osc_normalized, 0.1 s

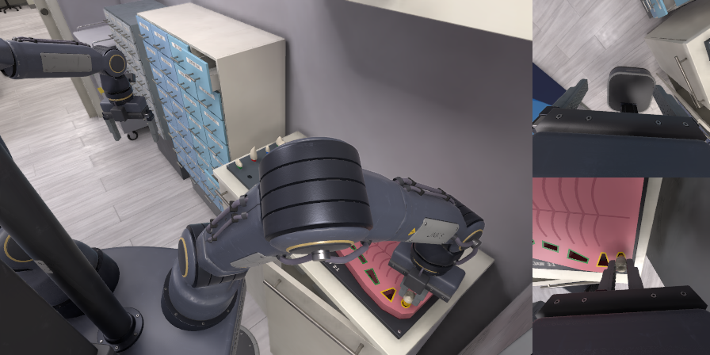R 77 -585 852, 0 0 -100, -62 -79 0, 17. L 456 133 955, 0 0 -100, 0 -100 0, 110. Base. Camera -257 -352 1454, 74 11 -66, 11 -99 -4

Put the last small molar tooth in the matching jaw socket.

[-0.001, 0.000, -0.015, 0.000, 0.000, 0.000, 1.00, 0.000, 0.000, 0.000, 0.000, 0.000, 0.000, -1.00, 0.000, 0.000, 0.000]
